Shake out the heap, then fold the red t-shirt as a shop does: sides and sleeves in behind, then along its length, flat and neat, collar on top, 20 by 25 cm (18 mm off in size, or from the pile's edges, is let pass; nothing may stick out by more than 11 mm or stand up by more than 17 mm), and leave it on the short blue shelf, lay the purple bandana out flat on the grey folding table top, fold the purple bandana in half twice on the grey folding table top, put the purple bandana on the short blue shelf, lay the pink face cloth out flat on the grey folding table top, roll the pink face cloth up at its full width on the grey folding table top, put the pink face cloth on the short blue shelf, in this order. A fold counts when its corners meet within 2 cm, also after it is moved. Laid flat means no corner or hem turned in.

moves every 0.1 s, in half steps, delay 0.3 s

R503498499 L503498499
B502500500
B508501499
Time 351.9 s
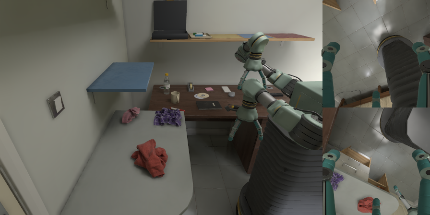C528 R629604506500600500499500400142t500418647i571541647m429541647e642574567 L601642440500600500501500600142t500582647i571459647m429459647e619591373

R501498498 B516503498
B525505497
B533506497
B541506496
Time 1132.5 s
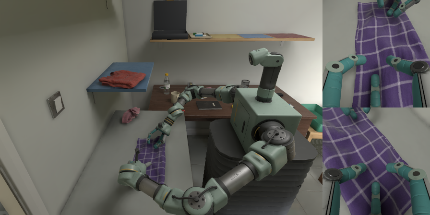C528 R489685472443565450447517583043t500470647i526515647m475513647e558639561 L473684426509565576589462523043t500530646i526485646m477484647e529641346

R480498503496492498500 L531504494502492501500
R483500502498494499500 L527504496502492501500m489500502
R486500501498494499500m496505500 L524504497
L516504500501496498500m489500502
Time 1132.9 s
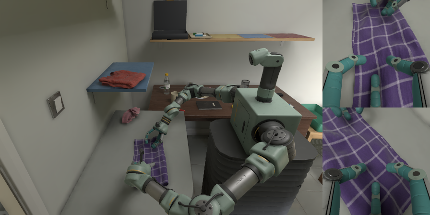C528 R485684473447565445442520579044t500470647i526515647m474514647e557637561 L478684425503565576589464528043t500530646i526485646m476484646e533643340

L512504500501498498500
hold
Lm490500501
Rm497505501
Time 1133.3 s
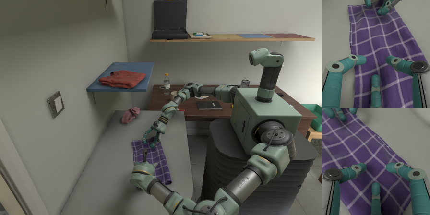C528 R483684473449565443440521577044t500470647i526515647m474514646e556635561 L480684425500564576588465530044t500530646i526485646m475484647e536644336

L504506500m490500501
R498500499500498500500m497505502 L507506499501498498500
R496500500498494499500 L512504500500494500500
R491500500496490498500 L519504499501488503500
R486500501495484497500m497503501 L525504500501482503500
R482500499494480494500 L530504500502478505500
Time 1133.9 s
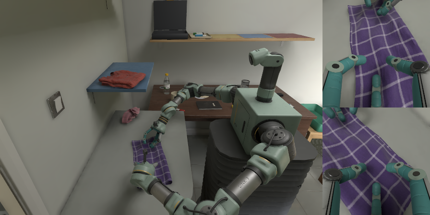C528 R483684473450565443440521577045t500470647i526515647m474516647e556635561 L480684424499564576588465531044t500530646i526485646m474485647e536644335

R480500498494478494500 L531504501500476504500
R479500497494476494500 L533504502500476504500m491499500
R479500497494476494500m497503501 L532504504500476504500
R480500496495476493500 L532504504501476507500
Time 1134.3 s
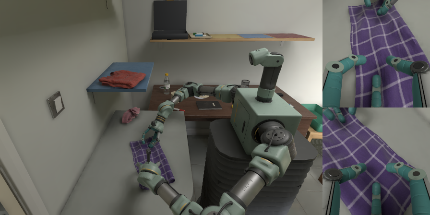C528 R481684473456565438435524572045t500470647i526515647m474516647e554633560 L483684424491565576586467538044t500530646i526485646m474485647e539644331

R482500495495476493500 L531504506499476506500
R481500492495476493500 L531504506499478506500
R481500494495476493500m498503500 L532504508499478506500
R481498492495476493500 L532504508499478506500m493500501
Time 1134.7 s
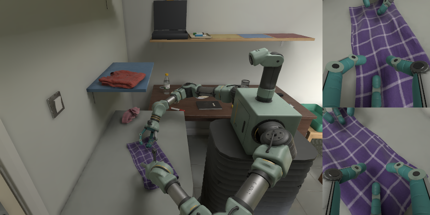C528 R478684472467565431427529562044t500470647i526515647m474515647e551633557 L487684425478565573582471550045t500530646i526485646m473485646e544645326

R481498492497476494500m498504500 L532504508496476507500
R482498490498476492500 L529504509496476507500m493500502
R482500490498476492500 L528502511496476507500
R482498490498478492500 L526502512497478505500
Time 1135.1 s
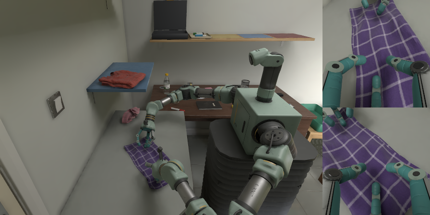C528 R475684471480565426421534551044t500470647i526515647m474514647e546635551 L491684425466564569576476560045t500530646i526485646m473485646e547646324

R487500491498482495500 L522502510498482504500m494501501
R492500493499488497500 L517502507499486502500
R497500496
Lm495501500
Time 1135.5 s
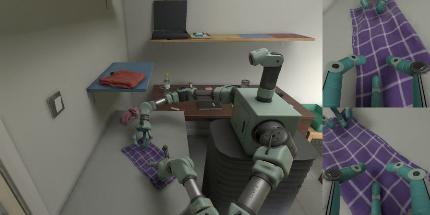C528 R472684470495564424416539539045t500470647i526515647m474515646e540635543 L495684427454564561568482571046t500530646i526485646m472484647e548650325

hold
L504502502m496501500
hold
hold
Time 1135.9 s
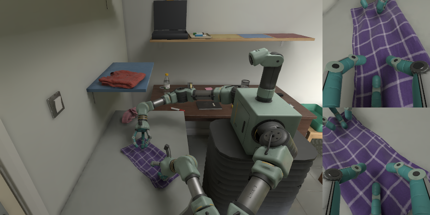C528 R471684469498564424415540536045t500470647i526515647m474515646e538634539 L496684427450564558565483574046t500530646i526485646m472484647e548652326

R501494498 L504496502m496501500
R501488498m499503501 L504490502
R501478498 L504482502m497501500
R503470499 L503474499
R504468500499504502500m501499500 L503470499501506498500m502500500
R507470499500512504500m501498499 L503470499502514496500m504499500
R508476498502524508500m501497499 L502474496504526493500
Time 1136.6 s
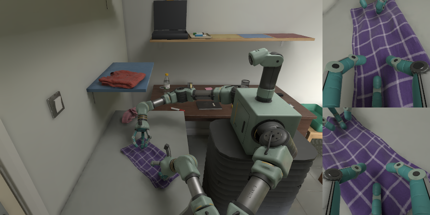C528 R471683469498564424415540536046t500470647i526515647m473518647e537634539 L496683427451565558564482574047t500530646i526485646m470486647e547651326

R513480493502532513500 L503478495506534489500
R515482490503536515500 L504482493508538486500
R517484486503538515500 L504484493508540486500
R516488484504538514500 L504486497508540486500
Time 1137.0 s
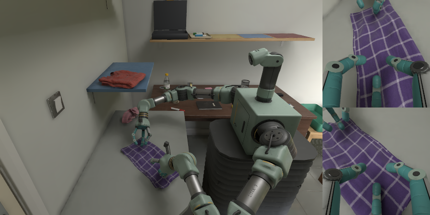C528 R471678469492565424417538540045t500470647i526515647m474516647e540632543 L496679427456565562569480570045t500530646i526485646m473485647e546647325

R514492483504538514500 L504492497506542485500
R512496482505538512500 L504496500504542484500
R511500483507536513500 L505500503502542483500
R511502481508536511500 L508502507501542485500
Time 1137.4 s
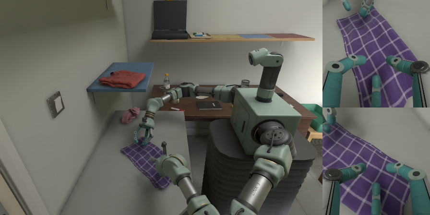C528 R472676467471565430425529559045t500470647i526515647m473515646e545630551 L497676426476565572581472552045t500530646i526485646m474485647e546642323

R511506481508536511500 L508504507501542485500
R508504481506532510500 L507504508500536487500
R503502486504526509500 L506502506500528491500
R501500494 L504500505500516496500
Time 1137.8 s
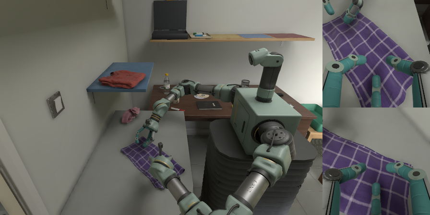C528 R473677465453565441437522574045t500470647i526515647m473515646e546626553 L498677426500565576588463531045t500530646i526485646m474485647e542640326

hold
hold
hold
R494496499e491492491 L497496494499494502500
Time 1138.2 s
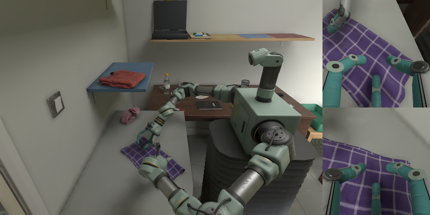C528 R474678462441564451448516584045t500470647i526515647m473515646e545630551 L499677427518564575589458515045t500530646i526485646m474485647e537640332

R481494497 L491494488500486504500
R466492495 L482492479500476509500
R455492494 L478492474500466513500
R449492493500498500500 L474492472499462515500
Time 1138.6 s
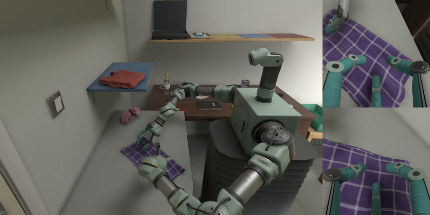C528 R473678462440564451449516584045t500470647i526515647m473515646e545630551 L499677427518564575589458515045t500530646i526485646m474485647e537640332

R447494492 L474492472499458515500
R447496492 L473496474499458515500
R447500492 L473500478498458517500
R448506490500500500500 L476508482496460516500
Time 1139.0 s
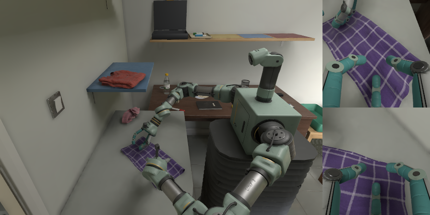C528 R466677461441564451448516584045t500470647i526515647m473515646e542628547 L495677424501565576588463530045t500530646i526485646m474485647e542639326

R451514489 L478516486495462513500
R461518492 L481518489496468511500
R472516494 L485516494497476510500
R486510497 L492508498499486506500
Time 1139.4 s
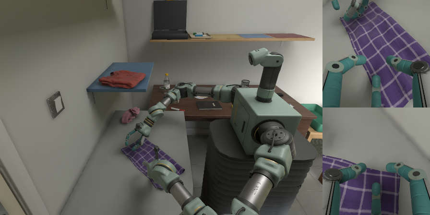C528 R457677460441564451448516584045t500470647i526515647m473515646e538627542 L489677419477565572581472551045t500530646i526485646m474485647e547639321

hold
L502498501
hold
hold
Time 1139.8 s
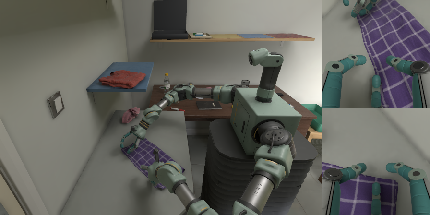C528 R451680459441564451448517584045t500470647i526515647m473515646e535628537 L486680418464565567574477563045t500530646i526485646m474485647e548641321

R502500501 L502500501499498502500
R504502502 L502502501499496502500
R504504502500498500500 L504504502498494504500
R506504501 L504506502498492504500
R506506501 L504508502498490504500
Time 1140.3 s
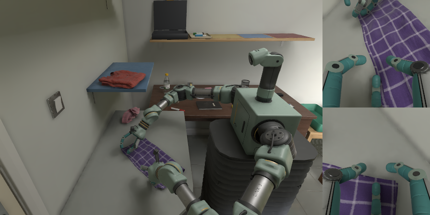C528 R451681459441564451448516584045t500470647i526515647m473515646e535629536 L486681418461564566573478565045t500530646i526485646m474485647e548642321

R506508501498500499500 L504508502498490504500
R505508503 L505508503498490504500
R505506503 L505508503498490504500
R505504503 L504508502498492504500
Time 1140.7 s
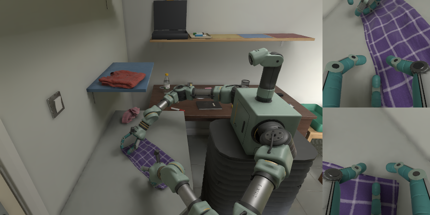C528 R451682459442564450447516583045t500470647i526515647m473515646e535629537 L486682418458564564571479568045t500530646i526485646m474485647e549643321

R504502500 L503504504498494504500
L501500503
hold
R502498501
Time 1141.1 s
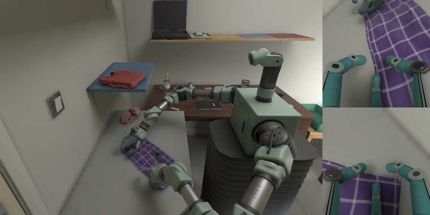C528 R452683459442564450447517583045t500470647i526515647m473515646e535630537 L486684418453564561567481572045t500530646i526485646m474485647e549646321

hold
hold
hold
R504498500
L502500501
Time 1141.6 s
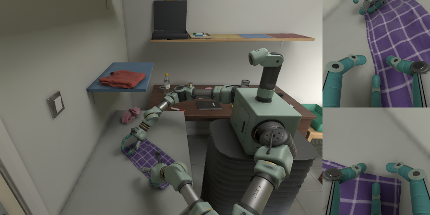C528 R451684459442564450447517583045t500470647i526515647m473515646e536631537 L486684418452564560566482573044t500530646i526485646m474485647e549646322

R504500500
hold
R502502501 L502500501m499500500
R502502501 L502502501
L502500501
R503502499
R502502501m499501501
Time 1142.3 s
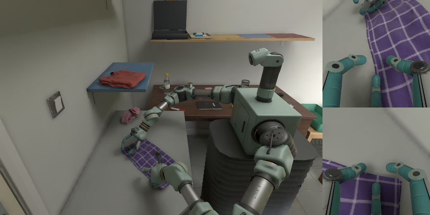C528 R452684459442564450447517583044t500470647i526515647m474515646e536631537 L486684418452564560566482573044t500530646i526485646m475485646e549646322

R501502503 L502500501m498499500
R499500506
R496500507 Lm497499501
R496500507m497502501
R496500507 Lm496499501
R498498508
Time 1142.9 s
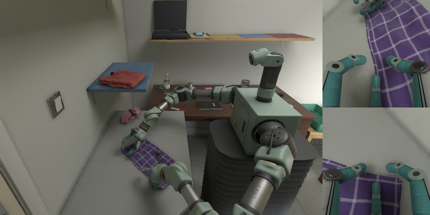C528 R452684459442564450447517583043t500470647i526515647m476514646e536631537 L486684418452564560566482573043t500530646i526485646m475485646e549646322

R497500510m496503501
R497500510 Lm496498501
R497500510m496504500 Lm495498501
R497500510
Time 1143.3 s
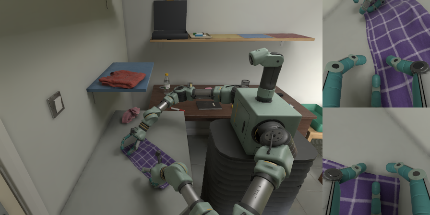C528 R451684460442564450447517583043t500470647i526515647m475514647e536631537 L486684418452564560566482573044t500530646i526485646m475485646e549646322

R497500510
R498500508m495504501 Lm495498501
hold
Rm495505501
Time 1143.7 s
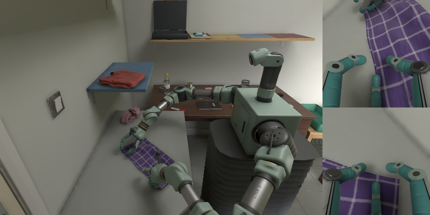C528 R450684461442564450447517583043t500470647i526515647m475514646e536631537 L486684418452564560566482573044t500530646i526485646m475485646e549646322

Lm495498501
hold
Rm495505502 Lm494498501
R501500503
R501494503m495504502 L502494501
R501488503m495504501 L502488501
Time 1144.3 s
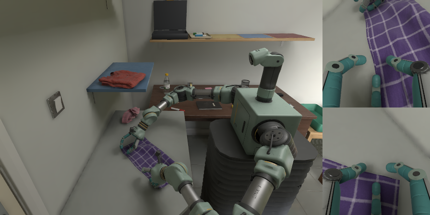C528 R449684462442564450447517583044t500470647i526515647m474515646e536631537 L486684418452564560566482573044t500530646i526485646m475485647e549646322

R501476503 L502476501
R504468502 L502468501501502498500
R509466500m501499500 L500466504502512496500m501500500
R515474501502502501500m503497499 L497474505503524490500m504501499
R524480502m504497499 L492482511505534487500
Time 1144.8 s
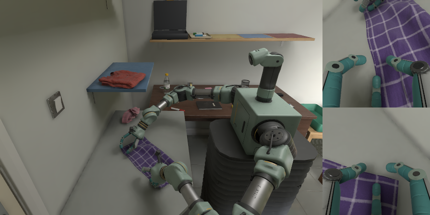C528 R449684462442564450447517583046t500470647i526515647m472517648e536630537 L486684418452564560566482573046t500530646i526485646m471484647e549646322

R532486504502504501500 L488484514506536485500
R538490505 L487486520507536488500
R540490506502504501500 L488488523507536488500
R540494506502504501500 L489492524505538487500
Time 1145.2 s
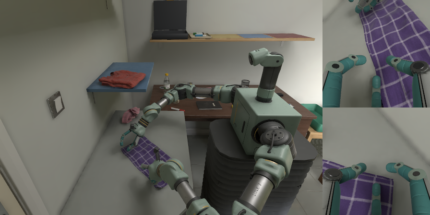C528 R451679462441564451448517584046t500470647i526515647m472516647e536627539 L485679418461566565573478565046t500530646i526485646m472484647e547641321

R541494504 L492494523505538487500
R538500505502504501500 L493498521503538486500
R537504504 L495502522501538485500
R536510506 L495510522500538487500
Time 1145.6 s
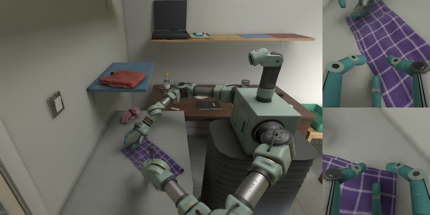C528 R457677463440565453450515585045t500470647i526515647m473516647e539627543 L483678422481565573583470548045t500530646i526485646m473484646e542639326

R534514505500502500500 L495514522500538487500
R529514505500502500500 L497516519499532490500
R523512504 L499512515499526493500
R515506501502502501500 L502508508
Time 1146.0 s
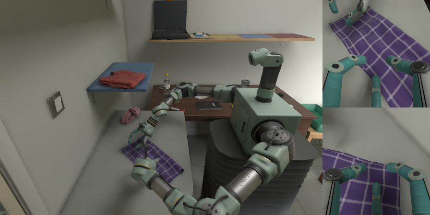C528 R463678464439565454451515586045t500470647i526515647m473516647e541628546 L482678426504565576588462528045t500530646i526485646m473484646e534639335

L503502504499508497500
R505498498
hold
hold
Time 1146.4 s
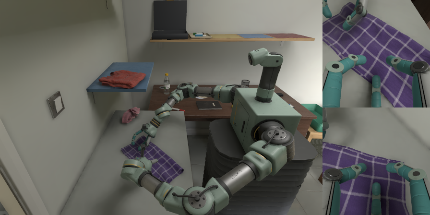C528 R466681465438565455452514587045t500470647i526515647m473516647e543631548 L482681428519564574589457514045t500530646i526485646m473484646e529638344

hold
R503502499 L504500502
R503506499 L504504500
R503510499497500501500 L504506500502500501500
R503510499 L503508499
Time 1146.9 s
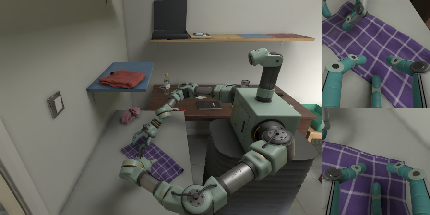C528 R467681465438565456452514587045t500470647i526515647m473516647e543631548 L482681428521565573589457513045t500530646i526485646m473484646e528638345

R503510499 L503508499
R503508499 L503506499
hold
L502500501
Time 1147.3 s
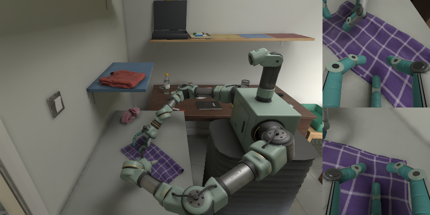C528 R467683465438564455452515587045t500470647i526515647m473516647e543632548 L482683428521564574589457512045t500530646i526485646m473484646e529639345

R503498499
hold
Lm501500500
hold
Rm500499500
R503500499 L503502499
R503502499 L503504499
L503506499
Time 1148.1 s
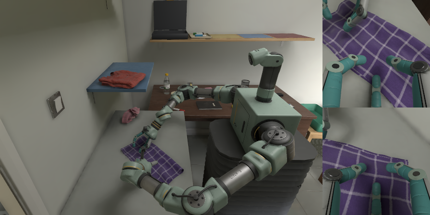C528 R467684464438564455452515587045t500470647i526515647m474516647e543633548 L482684428521564574589457513044t500530646i526485646m474485646e529640345

R502504501 L502506501
L504508502m498499501
L504508502
Rm497500500 Lm496498501
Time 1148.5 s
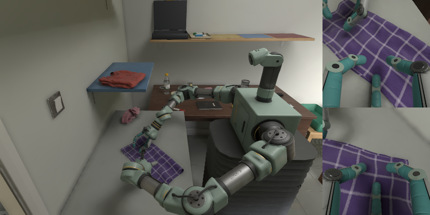C528 R467684464438564455452515587044t500470647i526515647m475515647e543634548 L482684428520564574589457513043t500530646i526485646m476486646e529640345

R499500497 L505506503502498501500m495497502
R496500495498496499500 L510506503501494503500
R493500492496490498500m496500501 L519506503503488504500m494496502
R491502488494484494500m496500501 L528506504502484505500m494496502
R488502484492480493500m496501501 L533506502503480506500m492497501
R486502483492478493500m496501501 L538504502503476506500m490499502
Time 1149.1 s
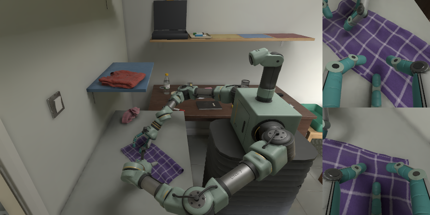C528 R467685464438564455452515586043t500470647i526515647m476515646e543634548 L482685428519565574590458514042t500530646i526485646m477487646e529640345

R485502482492478493500 L538506502503476506500
R485502481492478493500m495501501 L537506504502476505500m489499502
R487502482492478493500 L536506506502476505500m488500501
R488502480492476493500m495502502 L536506508502476505500
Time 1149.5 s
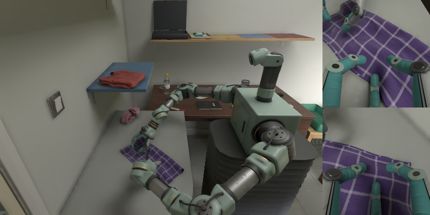C528 R465685462446565447444519581043t500470647i526515647m475514646e541630546 L486685429508565575590462523042t500530646i526485646m479483646e534642337

R491502479493478496500 L534506509502478505500m487500501
R494502481493482496500 L529506509503482504500m486501502
R497502485495488497500m496503501 L521506507502486501500
R500504491496492498500m497503501 L516508504m487502502
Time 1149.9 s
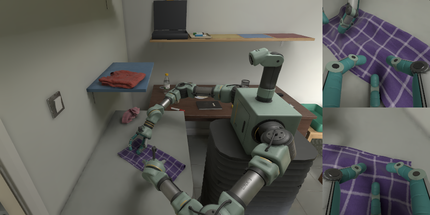C528 R463684459456565439435524572044t500470647i526515647m474513646e539628543 L490684429494565576588467535043t500530646i526485646m477483646e539643331

L511508501501496498500m487502501
Lm487502501
Rm497502500
Lm487501502
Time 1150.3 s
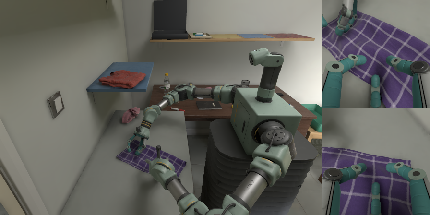C528 R462684457463565434430527566045t500470647i526515647m473515647e537630540 L493684430486565575585469543044t500530646i526485646m475484647e542643328

L508508502
R501502494498498499500 L512506502501496498500m487500502
R499502490496494498500 L518506505501494498500
R496500482495488497500 L526506507503488499500
R496502477493484496500m497503501 L531506510502484501500m488500501
